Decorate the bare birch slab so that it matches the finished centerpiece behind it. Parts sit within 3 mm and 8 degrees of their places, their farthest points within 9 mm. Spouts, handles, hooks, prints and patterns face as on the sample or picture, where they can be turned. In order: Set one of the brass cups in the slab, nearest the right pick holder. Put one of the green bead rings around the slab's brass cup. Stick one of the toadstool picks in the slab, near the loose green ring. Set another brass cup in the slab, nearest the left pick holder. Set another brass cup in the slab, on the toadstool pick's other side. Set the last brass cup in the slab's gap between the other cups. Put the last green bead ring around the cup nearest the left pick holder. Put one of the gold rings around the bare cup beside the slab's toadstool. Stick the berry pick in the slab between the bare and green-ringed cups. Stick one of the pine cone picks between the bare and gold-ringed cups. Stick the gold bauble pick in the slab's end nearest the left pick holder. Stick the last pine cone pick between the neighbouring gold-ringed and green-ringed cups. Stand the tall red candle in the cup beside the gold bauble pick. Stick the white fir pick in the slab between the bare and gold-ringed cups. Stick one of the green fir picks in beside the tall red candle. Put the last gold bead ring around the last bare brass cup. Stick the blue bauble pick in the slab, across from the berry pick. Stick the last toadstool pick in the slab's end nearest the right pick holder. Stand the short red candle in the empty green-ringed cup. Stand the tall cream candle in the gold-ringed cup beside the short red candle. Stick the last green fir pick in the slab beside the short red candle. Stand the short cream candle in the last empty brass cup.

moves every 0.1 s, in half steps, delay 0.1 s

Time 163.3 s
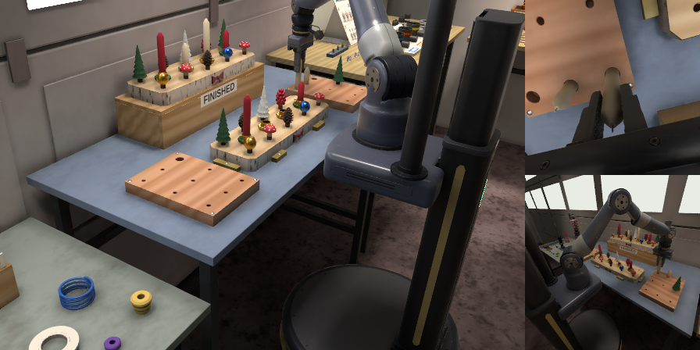C529 R539642704500600500449500414020e566541636

hold
R502494498
R502476498
R500458496
R497446486
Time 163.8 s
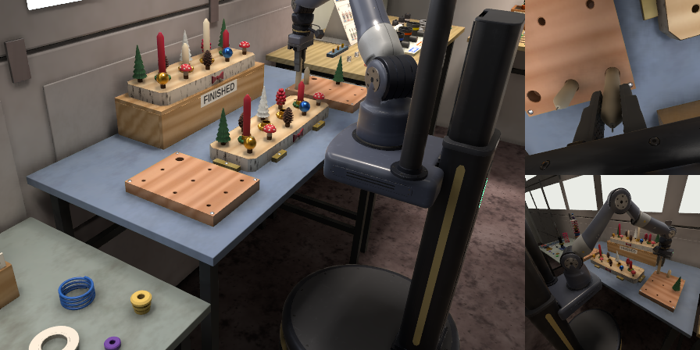C529 R539641704500600500449500414019e566540635

R495442472
R491446445
R484454421
R480458405
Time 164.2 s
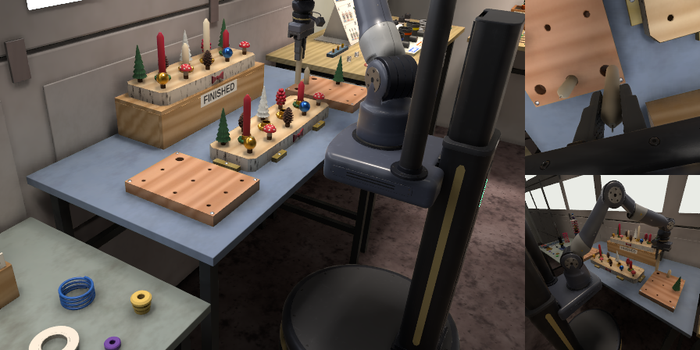C529 R537628695500600501449500414019e568530623

R481464401
R479466401
R479468401
R479470399
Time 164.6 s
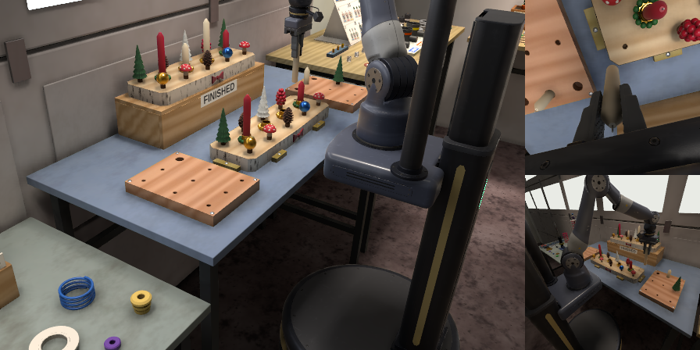C529 R534621677500600501449501414019e569523611

R479472397
R481472399
R479476399
R479486399
